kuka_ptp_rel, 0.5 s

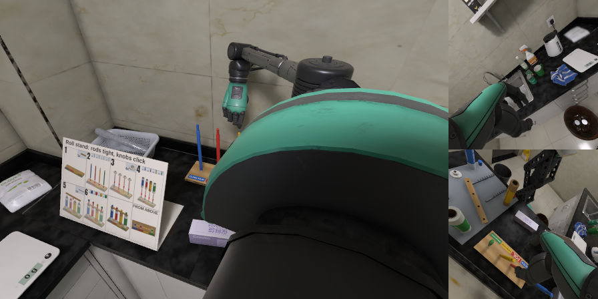R joints 49 85 -49 51 99 -101 -140, 290 -695 1109, 10 -33 -94, -26 91 -34, 12, tips 15 28 124, 15 66 125, 6 43 74, -10 40 66, -22 40 59. L joints 39 88 -20 135 72 -83 53, 386 300 1253, -1 0 -100, -99 -14 1, 30, tips 15 -24 125, 24 -69 126, 6 -69 126, -10 -41 66, -21 -39 59. Torso joints 435. Base. Head -63 38. Camera 41 -77 1507, 35 -70 -62, -89 -45 0

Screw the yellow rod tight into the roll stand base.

R: PTP_REL {A1 -1.78, A2 -2.00, A3 -0.81, A4 -2.34, A5 -0.64, A6 2.19, A7 -4.61}
R: GRIP(11.5)
L: PTP_REL {A1 0.05, A2 -0.29, A3 -0.02, A4 -0.08, A5 -0.15, A6 -0.22, A7 -0.05}
L: GRIP(29.8)
